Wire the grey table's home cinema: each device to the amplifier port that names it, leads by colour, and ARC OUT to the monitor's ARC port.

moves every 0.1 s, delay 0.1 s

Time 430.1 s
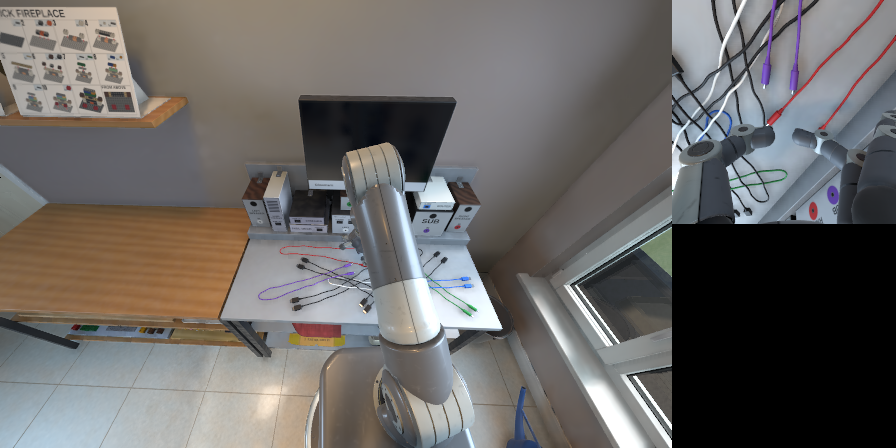C547 R529709395506600505475496597021t500477658i530623659m500520660r470623659e513559336

R501509496500532500500
R501520500500522500500
R500530504500510500500
R500530504
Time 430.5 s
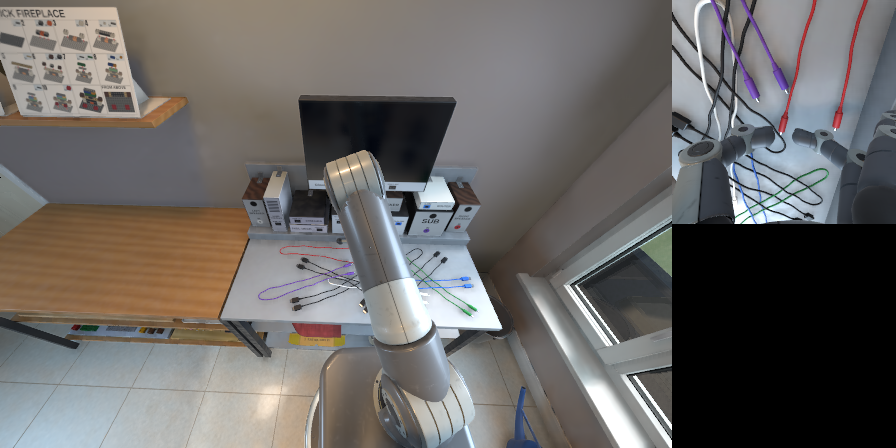C547 R529715394507600502515497599021t500477658i530623659m500520660r470623659e508567340

R500523502500500500500
R500515500
R500510500i500503497
R501505500
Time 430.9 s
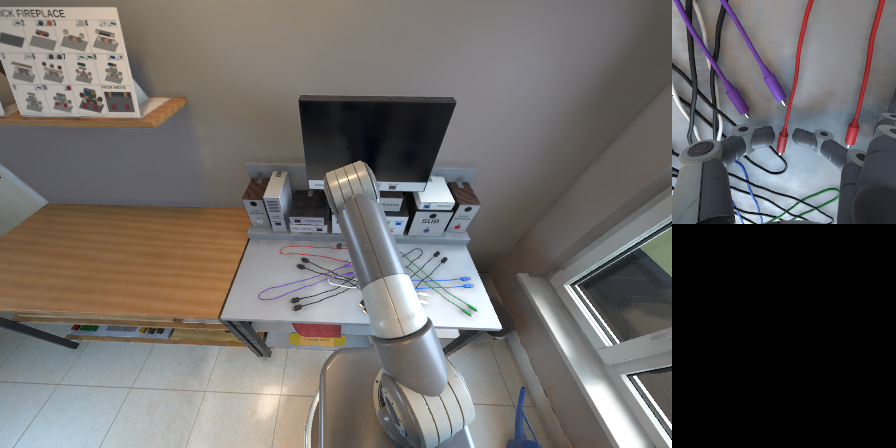C547 R529725395507600502516497599021t500477658i530622659m500520660r470623659e508572343

R501502500t500504500m500496500r500502498
Rt500505500m500495500
Rt500505500i500503497m500495500
Rt500504500m500495500
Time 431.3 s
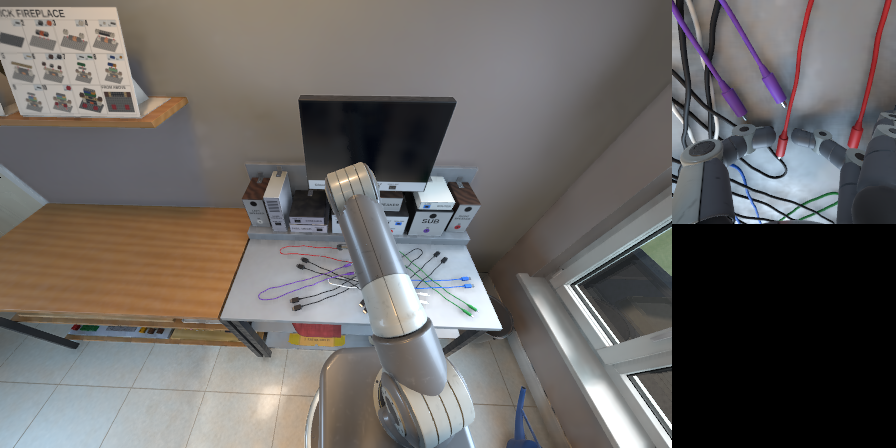C547 R529726395507600502516497599014t500480658i530622659m500517660r470622659e509573344

Rt500504500m500495500
Ri500503497m500495500
Rt500504500m500495500
Rt500504500m500495500
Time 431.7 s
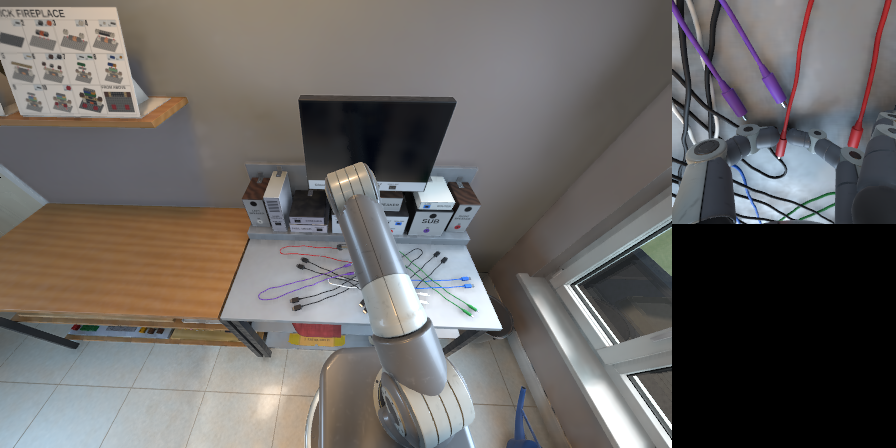C547 R529726395507600502516497599005t500483658i530621660m500511660r470622660e509573344

R499500500t500502498i500503497m500496498
Rt500506496i500500499m500489494r500499500
R500500500t500507496i500497502m500488493r500496503
Rt500508496i500496503m500488493r500495504
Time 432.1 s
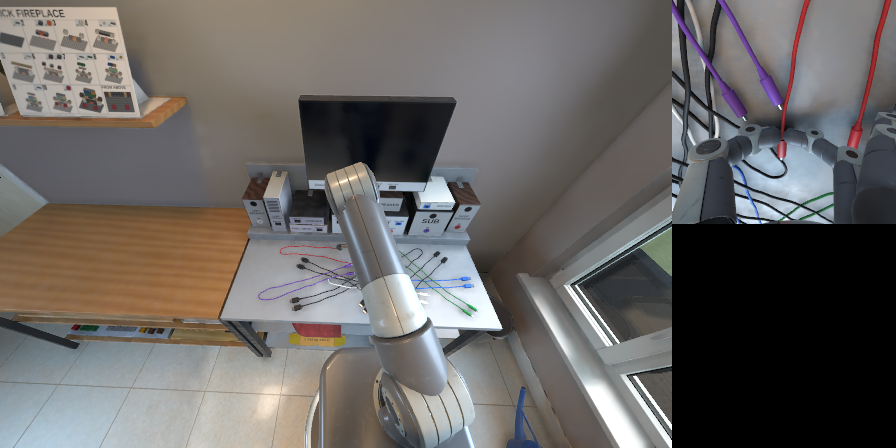C547 R529726395507600502516497599001t500485658i530619662m500509659r470620661e508573343

Ri500497502m500488493r500497502
Rt500509495i500498502m500488493r500498501
Ri500497502m500487492r500498501
Rt500509495i500497502m500486492
